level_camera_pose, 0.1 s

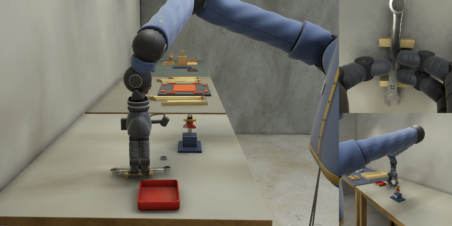R -87 423 1064, 0 100 1, 8 1 -100, 6, tips 0 -17 159, 15 12 160, -15 12 160. Base. Camera 440, 0 23 97, 100 1 0
R478606516500600501508501400006t500500500i500500500m500500500 B500500500

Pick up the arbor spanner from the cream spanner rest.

R478605516500600501508501400003t500502499i500499499m500498499
